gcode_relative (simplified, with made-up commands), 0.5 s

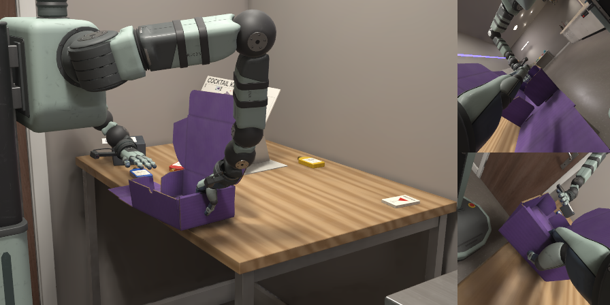R 359 -132 801, -1 5 -100, -9 99 5, 3, tips 13 41 99, 16 57 104, 3 58 103, -11 58 101. L 314 176 805, -8 -54 -84, -1 84 -54, 24, tips 46 -88 62, 23 -121 81, 4 -129 86, -15 -122 82. Base. Camera -357 -1296 1307, 54 81 -25, 83 -55 1

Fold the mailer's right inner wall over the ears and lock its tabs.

T1 G91 G1 X-0.2 Y2.0 Z6.3 A0.0 B0.0 C0.0 S0.0
T1 M100 (thumb) 0.0 1.7 -0.8
T1 M100 (index) 0.6 -2.2 -0.6
T1 M100 (middle) 0.7 -2.5 -0.5
T1 M100 (ring) 0.0 -3.3 -0.9
